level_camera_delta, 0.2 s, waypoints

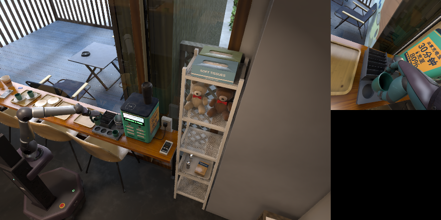R -596 1338 1300, 0 100 0, 76 0 65, 45, tips 15 15 125, 24 75 126, 6 75 125, -10 43 56, -22 42 51. Base. Camera 1474, 0 68 73, 100 0 0

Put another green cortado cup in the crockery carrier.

R569506465500508500485t502527494i498485497m500487496r500500500l500500500 B500500500
